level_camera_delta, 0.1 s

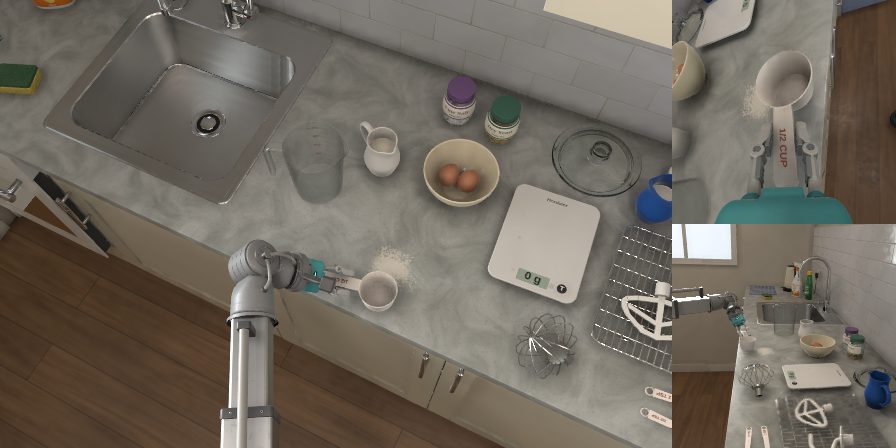R -50 1086 417, 76 64 6, -25 38 -89, 22. Camera 1139, -6 89 44, 100 6 0

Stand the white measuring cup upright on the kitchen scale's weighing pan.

R502496501500500496494
